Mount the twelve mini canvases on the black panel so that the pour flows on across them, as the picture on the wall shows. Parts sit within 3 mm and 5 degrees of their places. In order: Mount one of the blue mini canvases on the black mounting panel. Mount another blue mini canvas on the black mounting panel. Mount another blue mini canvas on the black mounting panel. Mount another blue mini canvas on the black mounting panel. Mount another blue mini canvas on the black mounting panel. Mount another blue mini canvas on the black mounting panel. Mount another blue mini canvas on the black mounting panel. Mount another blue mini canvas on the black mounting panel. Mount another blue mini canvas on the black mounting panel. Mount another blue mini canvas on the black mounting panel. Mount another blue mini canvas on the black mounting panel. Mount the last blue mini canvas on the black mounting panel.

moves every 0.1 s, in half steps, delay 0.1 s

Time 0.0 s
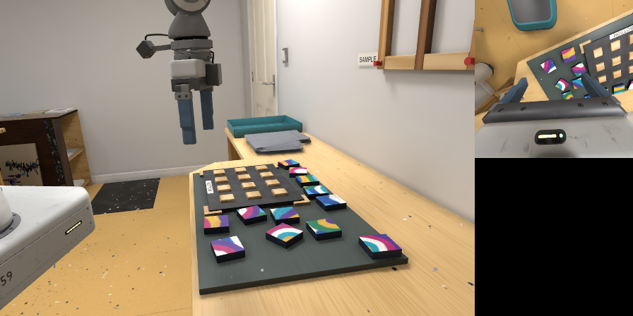C517 R481531390500600500517501599110e405421369

hold
B500500505
B500500517
B500500536
R499500502 B500500557
R499500504 B500501575
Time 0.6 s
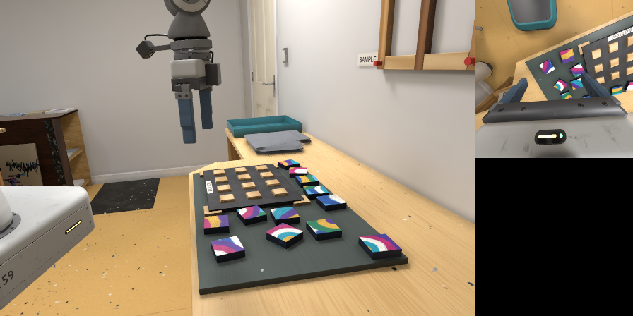C517 R480531394500600500513500599110e405421370

B501501587
B501502593
R499500502 B502502592
B501503586
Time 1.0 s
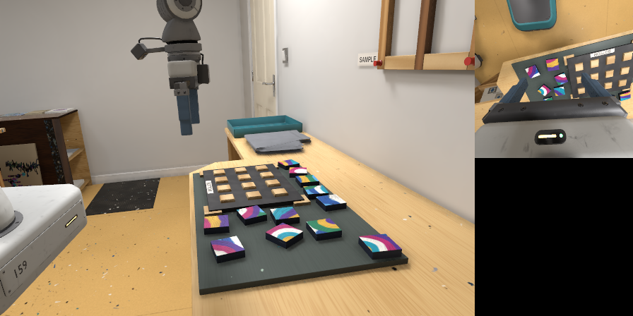C517 R472531413500600499496501600110e403421376

B502504575
B501504557
R501500498 B500504536
B505505520
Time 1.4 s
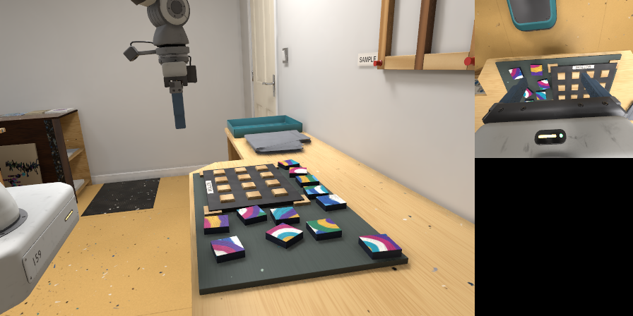C517 R465531427500600499482501598110e402421380

R501500498 B515505511
R506502499 B527504502
B535503493
B537502491
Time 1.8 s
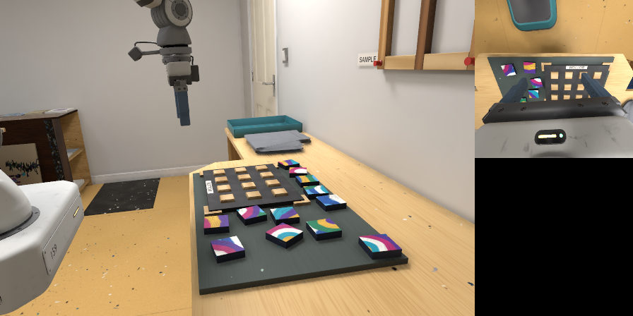C517 R470531433500600499477501597110e412421384

B533502490
B526502490
B515502491
hold
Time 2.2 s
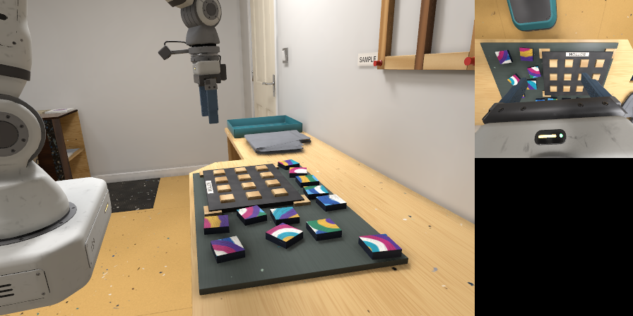C517 R482531436500600499477501597110e421421387

hold
hold
hold
hold
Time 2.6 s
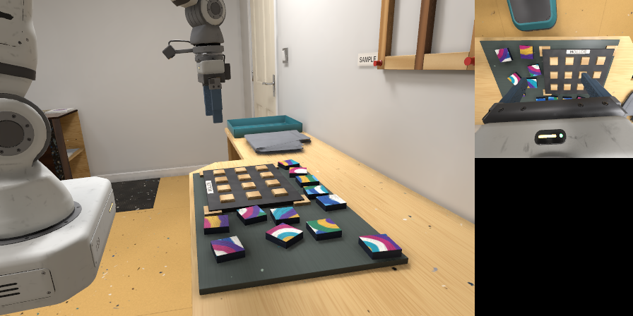C517 R484531436500600499478500597110e423421387

hold
B500500500
E490500
E466500
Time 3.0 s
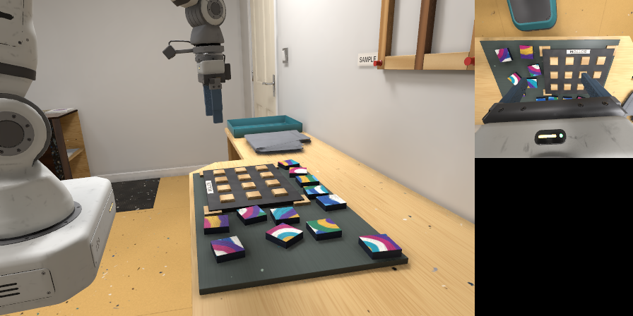C517 R484531436500600499478501597110e423421387

E437500
E418500
E421500
E445500
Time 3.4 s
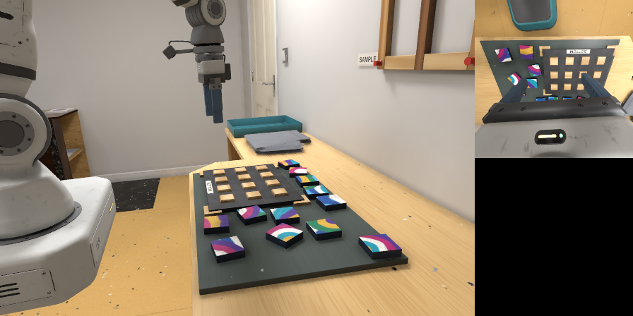C517 R484531436500600499478501597110e423421387

hold
hold
hold
hold
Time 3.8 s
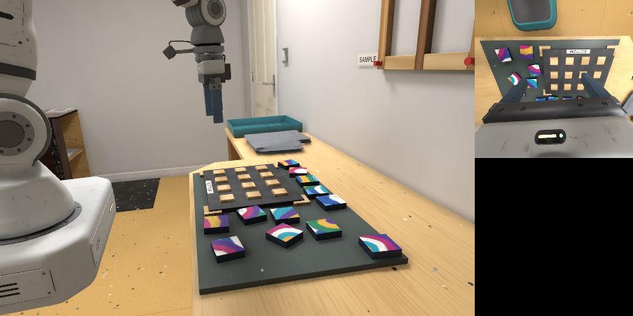C517 R484531436500600499478501597110e423421387

hold
hold
R514506510500504500460
R529512523500506500460
R543522536500510500460
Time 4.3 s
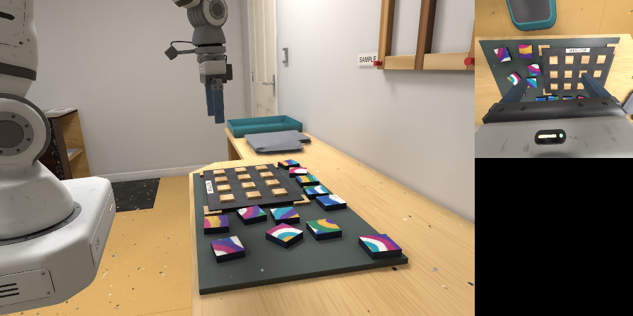C517 R486531437500600499479500598110e424421388

R555528546500514500460
R567534556500516500468
R577542565500516500500
R580548568502514499500
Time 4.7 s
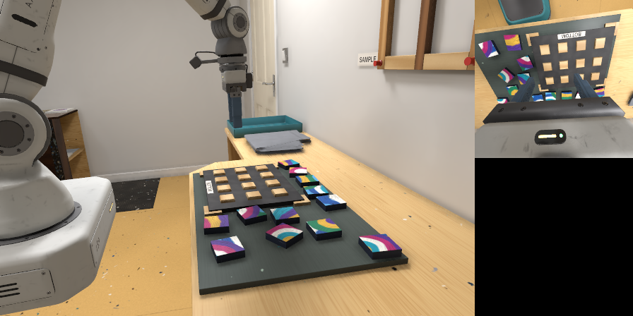C517 R499538448499600499489501599075e436426398

R580550566502514499500
R580552566501516498500
R580554566500516500500
R579556565500514500500
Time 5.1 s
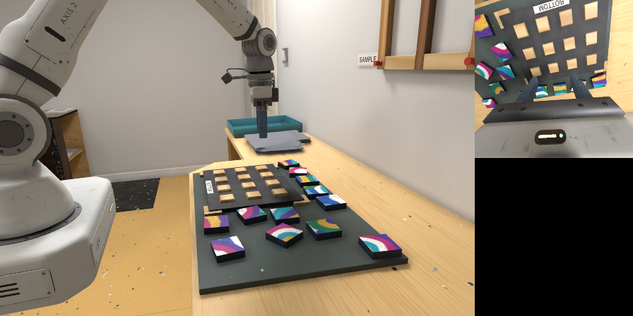C517 R516549462499600499501501600066e452439411

R577558563502514499500
R575564562502516499500
R571566561501516498500
R562562552501514498500
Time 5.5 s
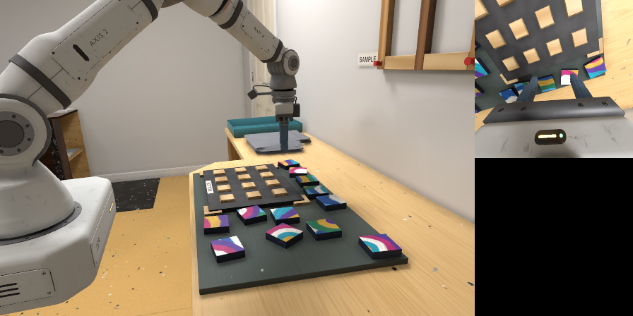C517 R534564476499600499513501599066e470462425

R549554540501514498500
R534542527502510499500
R520532516502506499500
R510516509501504498500
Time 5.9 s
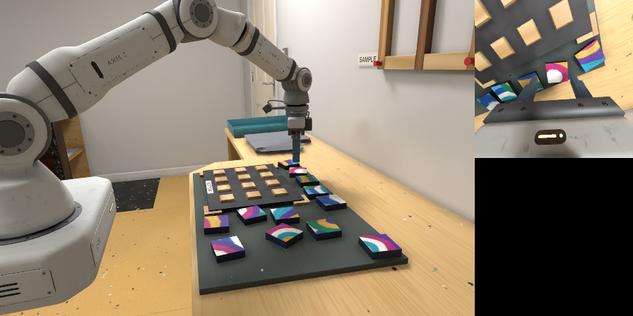C517 R542574483499600500520500598066e475474430

hold
hold
hold
hold
R500500500
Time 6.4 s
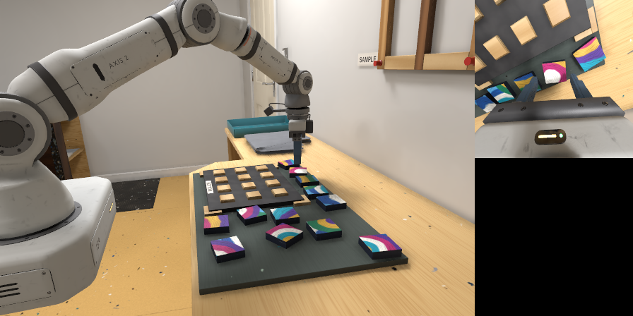C517 R543575483500600500522500598066e476476431

R500512500500498500500
R501534502500494500500
R501546504500492500500
R499544504
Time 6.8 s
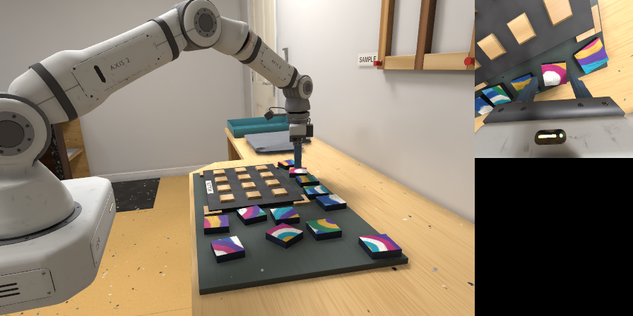C517 R543581484500600500518500598066e477480432

R500530500
R501520498
R500510500
hold
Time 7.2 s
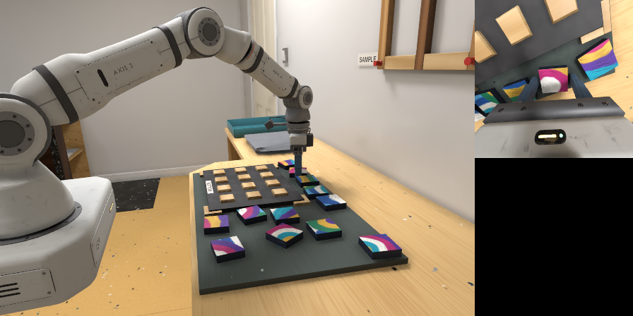C517 R543586484500600500518500598066e478483432

hold
R500500500
hold
R500500500500500500481
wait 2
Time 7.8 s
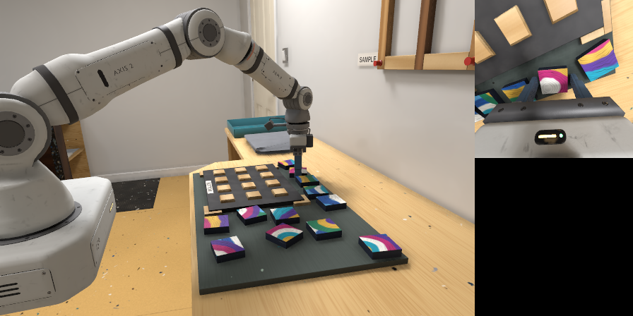C517 R543586484500600500518500598063e478483433

hold
hold
hold
R500490500
R498470499
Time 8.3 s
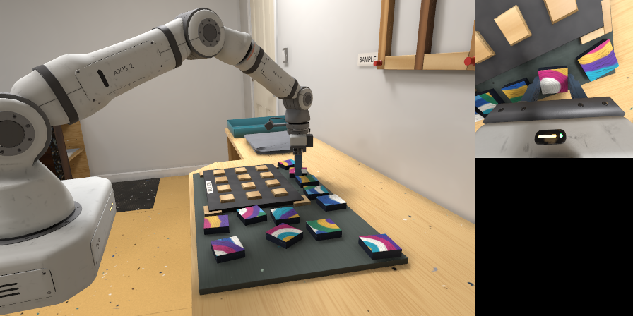C517 R543585484500600500518500598053e478483432

R490454499
R473444500500496500500
R447448503500490500500
R417456506500486500500
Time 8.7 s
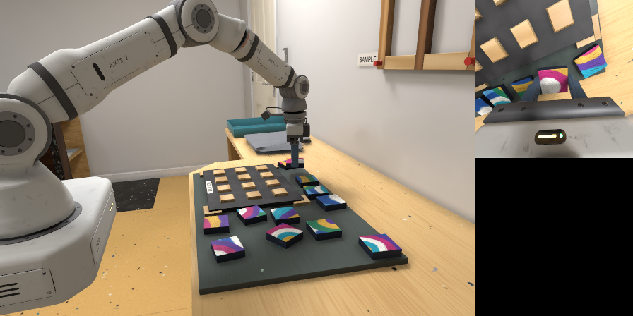C517 R539576484500600500516500599053e476476431

R398470507499486502500
R391480507499486502500
R389490507499486502500
R389498507500486500500
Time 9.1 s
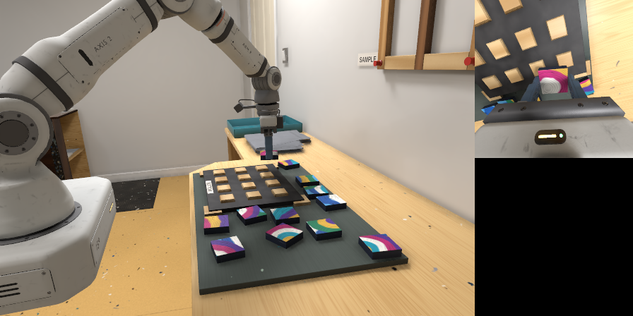C517 R514570486500600500504500600053e461458431

R389504507500486500500
R389510507499486502500
R398516507499486502500
R415520506500486500500
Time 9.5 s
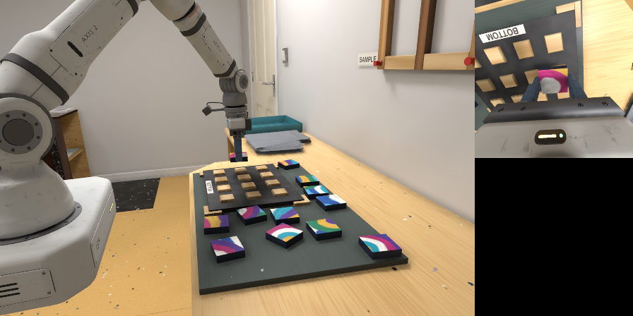C517 R491572488500600500493500600053e449451432

R436520504500488500500
R455520503499490502500
R474516503
R489508501500498500500
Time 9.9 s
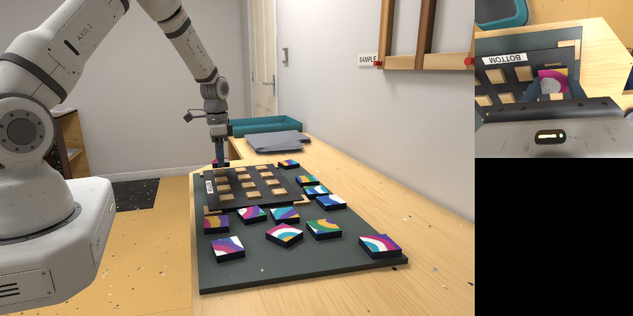C517 R481576489500600500486500599053e446450434

hold
hold
hold
R501510498
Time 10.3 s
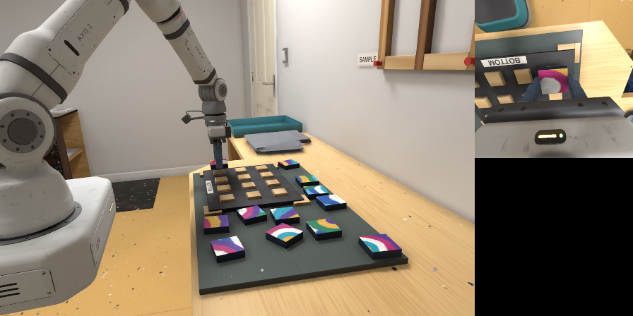C517 R481577489500600500486500599053e445450435

R499520496
R499522498
R498520499
R500516500
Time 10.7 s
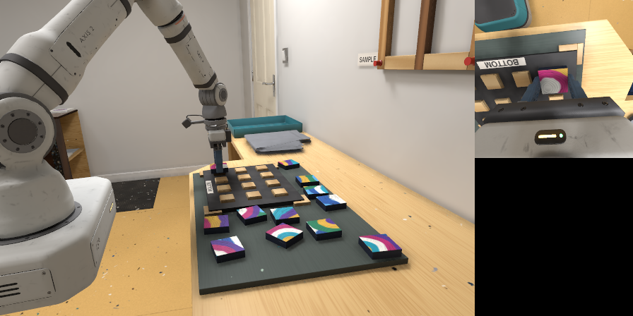C517 R480581488500600500486500599053e446452436

R500514500
hold
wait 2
R500500500500500500513
hold
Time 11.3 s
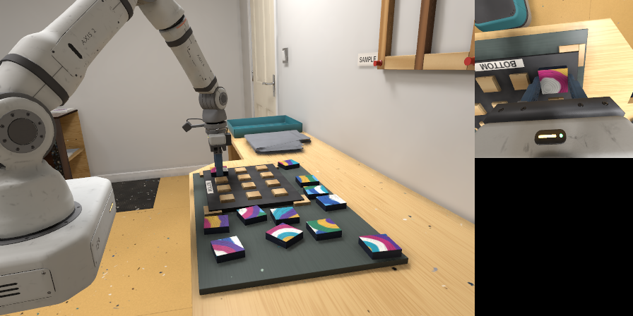C517 R480583488500600500486500599053e447453437

hold
hold
hold
hold
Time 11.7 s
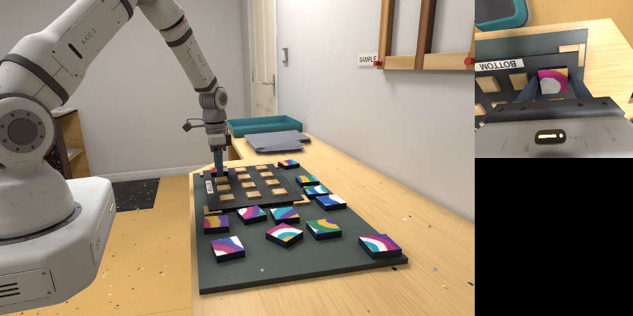C517 R480583488500600500486500599066e447453437

R500490500
R501470498
R500456485500498500500
R503450463
R507456435500498500500
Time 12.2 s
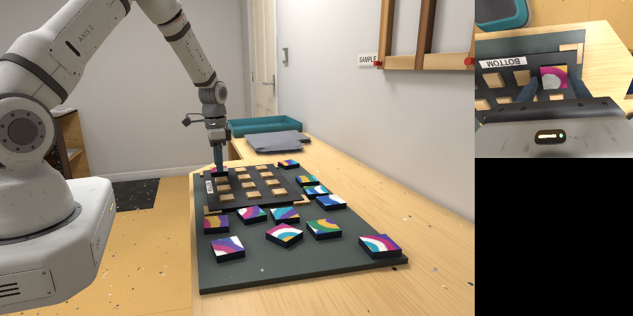C517 R480576486500600500485500599066e445448432

R509466407500496500500
R510476388500496500500
R510484382500496500500
R513490381498496499500
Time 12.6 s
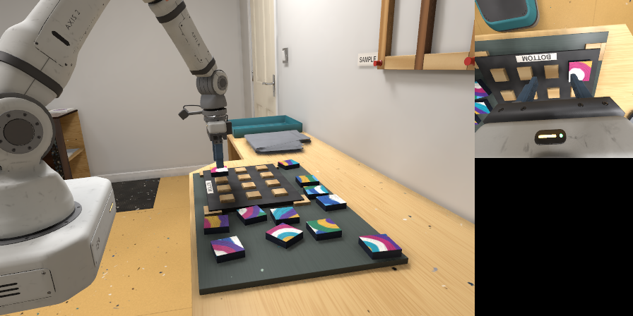C517 R482570469500600500483500599066e444440421

R513494381498496499500
R513498381498494499500
R511500380
R511504380498496499500
